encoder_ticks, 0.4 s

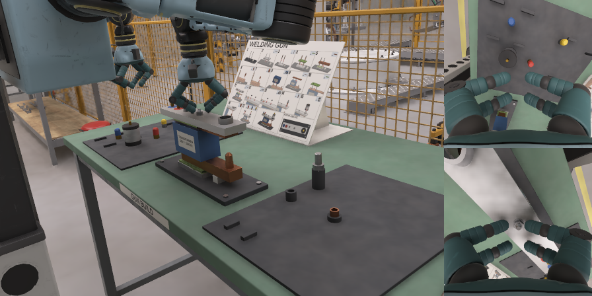R joints 74 18 -88 111 -105 92 128, 342 10 147, 0 0 -100, -82 58 0, 20, tips 19 -20 110, 19 16 109, -19 17 109, -19 -16 109. L joints 97 98 -107 129 -97 83 47, 334 376 165, 0 0 -100, 97 25 0, 18, tips 19 17 109, 19 -17 109, -19 -16 109, -19 17 109. Torso joints 804. Base. Camera -128 -778 381, 52 79 -33, 81 -57 -9
2891,2252,1041,3316,852,3100,3506,20,19,-20,110,19,16,109,-19,17,109,-19,-16,109,3156,3160,827,3517,940,2990,2578,18,19,17,109,19,-17,109,-19,-16,109,-19,17,109,804,0,0,2048

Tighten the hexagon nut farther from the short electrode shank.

2891,2258,1041,3324,847,3097,3508,18,19,-18,109,19,16,109,-19,16,109,-19,-16,109,3157,3161,828,3519,939,2992,2581,18,19,17,109,19,-17,109,-19,-16,108,-19,16,109,804,0,1,2049
